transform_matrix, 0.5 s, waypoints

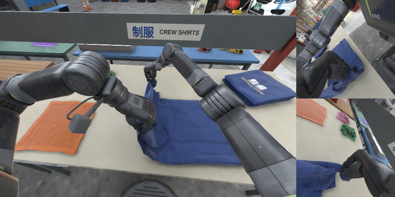R 651 43 913, 0 0 -100, 42 91 0, 0, tips 15 37 126, 21 53 126, 5 52 126, -12 48 122, -28 49 109. L 278 43 1018, 0 0 -100, 1 100 0, 0, tips 14 -40 124, 23 -51 126, 3 -51 126, -13 -48 121, -27 -49 109. Base. Head 5 44. Camera 107 8 1353, 67 6 -74, 9 -100 0
right matrix: -0.906 0.422 0.003 0.651 0.422 0.906 0.000 0.043 -0.002 0.001 -1.000 0.913; gripper: 0.000; thumb: 0.015 0.037 0.126; index: 0.021 0.053 0.126; middle: 0.005 0.052 0.126; ring: -0.012 0.048 0.122; little: -0.028 0.049 0.109
left matrix: -1.000 0.006 0.000 0.278 0.006 1.000 0.001 0.043 0.000 0.001 -1.000 1.018; gripper: 0.000; thumb: 0.014 -0.040 0.124; index: 0.023 -0.051 0.126; middle: 0.003 -0.051 0.126; ring: -0.013 -0.048 0.121; little: -0.027 -0.049 0.109
base: 0.000 0.000 0.000
head: 0.085 0.766

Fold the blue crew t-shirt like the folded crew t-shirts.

right matrix: -0.869 0.495 0.030 0.653 0.495 0.868 0.041 0.055 -0.006 0.051 -0.999 0.903; thumb: 0.022 0.086 0.096; index: 0.018 0.025 0.112; middle: 0.005 0.037 0.118; ring: -0.012 0.047 0.122
left matrix: -1.000 0.005 0.001 0.279 0.005 0.999 -0.033 0.080 -0.001 -0.033 -0.999 0.989; thumb: 0.022 -0.084 0.097; index: 0.017 -0.023 0.111; middle: 0.005 -0.038 0.118; little: -0.028 -0.049 0.109
